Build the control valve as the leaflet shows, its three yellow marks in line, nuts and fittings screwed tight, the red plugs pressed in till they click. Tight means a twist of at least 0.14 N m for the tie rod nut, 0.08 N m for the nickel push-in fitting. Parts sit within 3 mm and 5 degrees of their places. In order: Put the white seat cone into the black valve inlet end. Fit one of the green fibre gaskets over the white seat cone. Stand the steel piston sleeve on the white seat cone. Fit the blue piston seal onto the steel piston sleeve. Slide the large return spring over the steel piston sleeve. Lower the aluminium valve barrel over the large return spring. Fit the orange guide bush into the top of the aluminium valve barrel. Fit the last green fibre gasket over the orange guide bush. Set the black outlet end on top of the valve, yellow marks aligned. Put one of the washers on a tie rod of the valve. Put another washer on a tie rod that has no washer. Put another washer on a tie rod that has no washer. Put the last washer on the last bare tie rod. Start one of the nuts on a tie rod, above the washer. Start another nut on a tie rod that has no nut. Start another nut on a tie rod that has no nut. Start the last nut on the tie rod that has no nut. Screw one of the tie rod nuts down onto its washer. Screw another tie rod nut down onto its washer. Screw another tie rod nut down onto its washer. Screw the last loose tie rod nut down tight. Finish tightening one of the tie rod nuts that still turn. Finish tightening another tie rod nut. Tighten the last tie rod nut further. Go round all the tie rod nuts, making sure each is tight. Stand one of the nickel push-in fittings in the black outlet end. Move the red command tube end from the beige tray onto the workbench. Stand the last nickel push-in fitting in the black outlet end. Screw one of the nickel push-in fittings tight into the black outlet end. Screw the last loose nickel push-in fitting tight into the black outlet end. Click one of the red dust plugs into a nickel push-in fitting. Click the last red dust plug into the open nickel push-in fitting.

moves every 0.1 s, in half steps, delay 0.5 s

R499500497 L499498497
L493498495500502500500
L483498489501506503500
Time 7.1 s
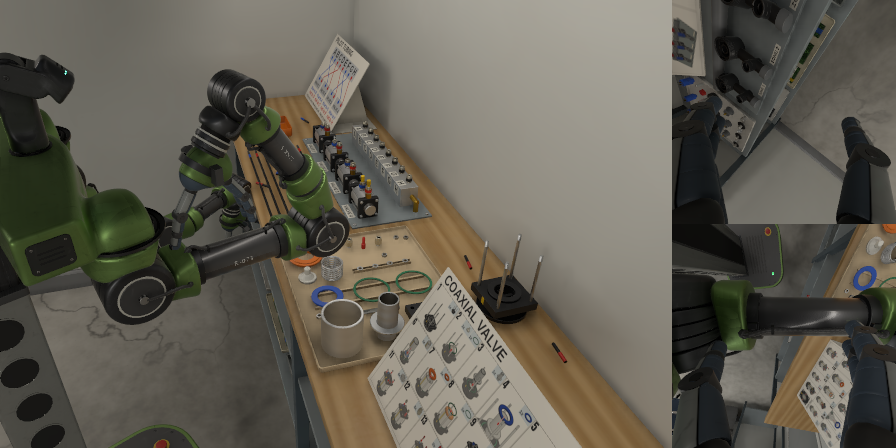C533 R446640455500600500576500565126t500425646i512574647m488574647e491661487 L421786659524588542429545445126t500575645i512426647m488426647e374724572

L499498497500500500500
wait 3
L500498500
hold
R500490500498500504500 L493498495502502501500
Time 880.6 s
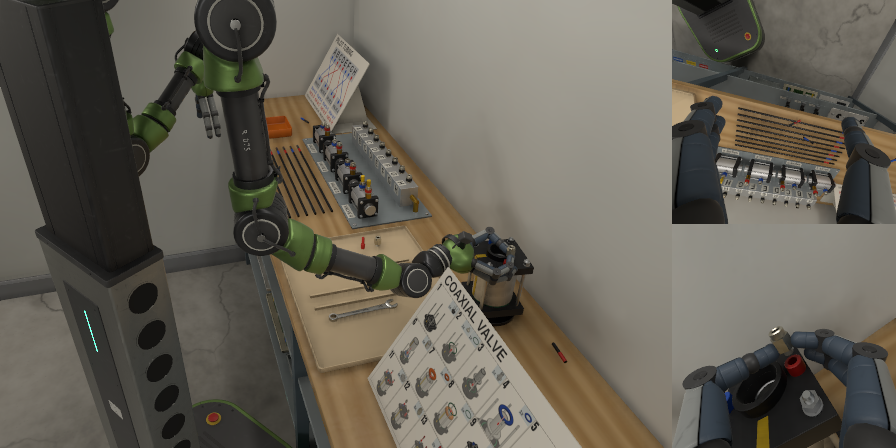C533 R596683492600499494495538407018t500487629i512515631m488529640e465647470 L409662619500600500456500590126t500575645i512426647m488426647e376647539

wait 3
Rm500507502
Rm500510502
Rm500507502
Rm500505502
Rm500504502
hold
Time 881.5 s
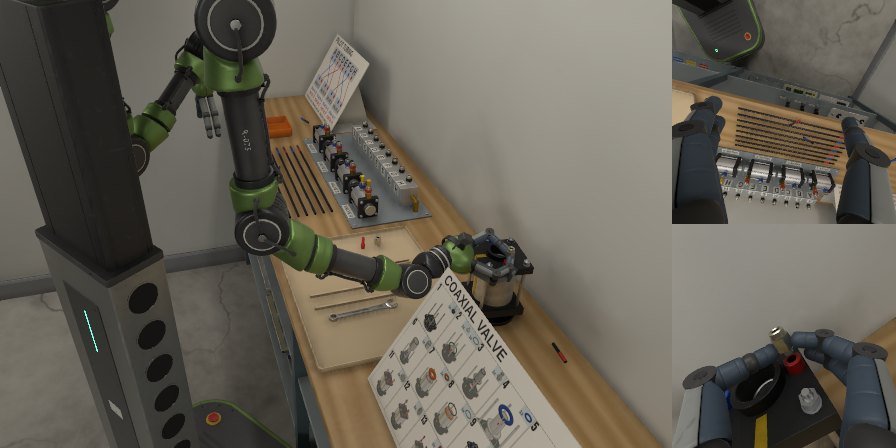C533 R596683492600499494495538407018t500487629i512515631m488529640e465647470 L409662619500600500456500590126t500575645i512426647m488426647e376647539

Rm500504502
Rm500504501
hold
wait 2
R498502499
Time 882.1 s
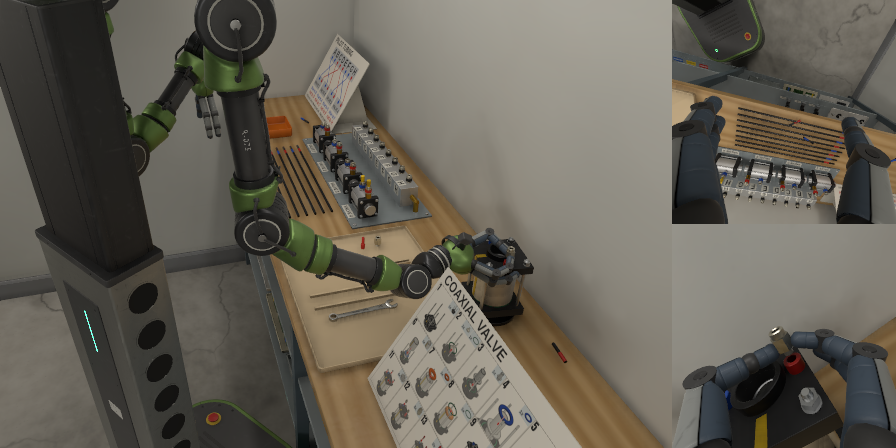C533 R596683492600499494495538407023t500487629i512515631m488539644e465647470 L409662619500600500456500590126t500575645i512426647m488426647e376647539

R498504499
R498506499
R498506499
R498506499
R498504499
R498504499
hold
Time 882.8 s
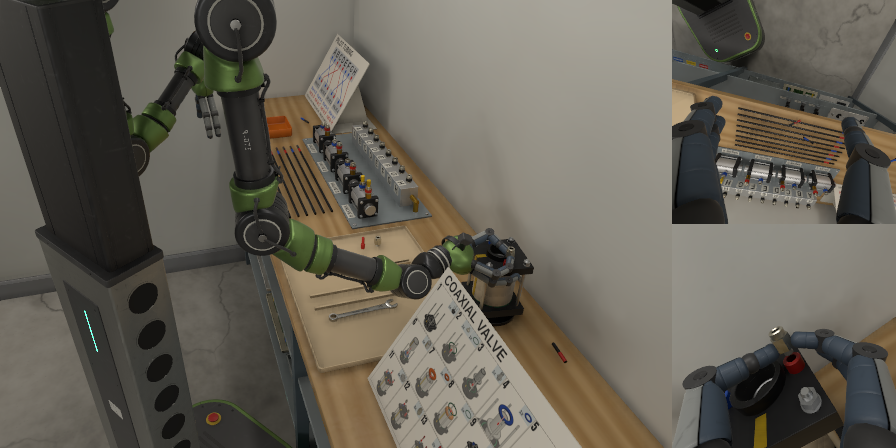C533 R596684492600499494495537407025t500487629i512515631m488543645e465647470 L409662619500600500456500590126t500575645i512426647m488426647e376647539

R498502499
hold
R499500497
hold
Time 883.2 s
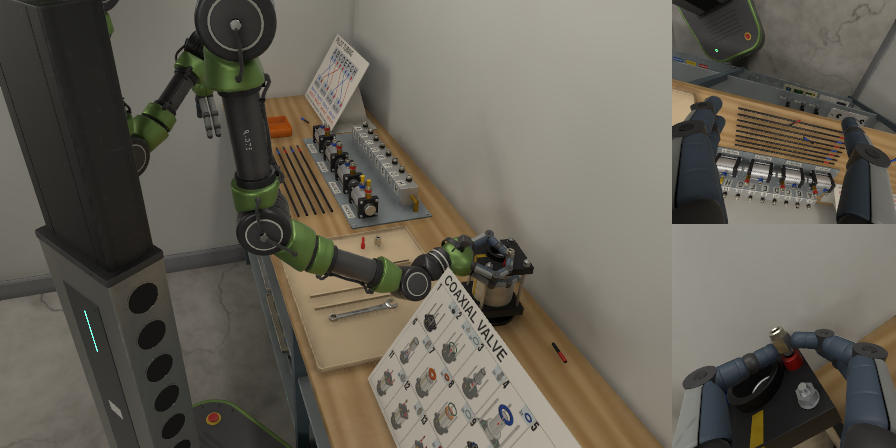C533 R596685492600499494495538407025t500487629i512515631m488543645e466647470 L409662619500600500456500590126t500575645i512426647m488426647e376647539

hold
hold
hold
hold
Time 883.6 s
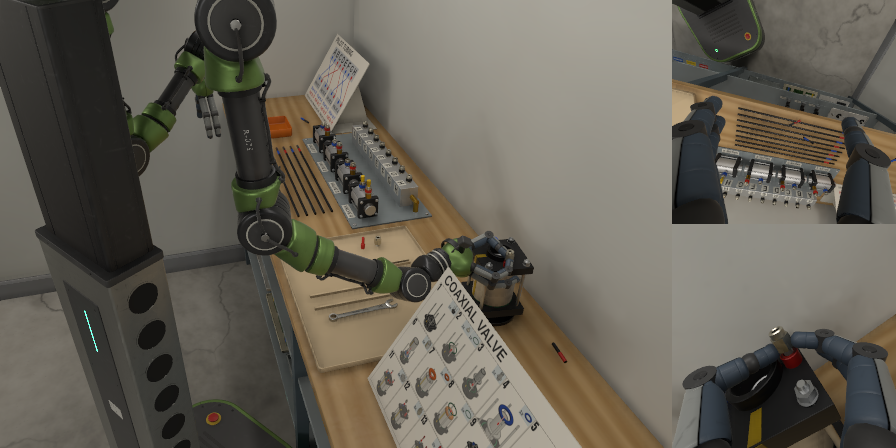C533 R596685492600499494495538407025t500487629i512515631m488543645e466647470 L409662619500600500456500590126t500575645i512426647m488426647e376647539

hold
hold
R496500499
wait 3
R498502499
hold
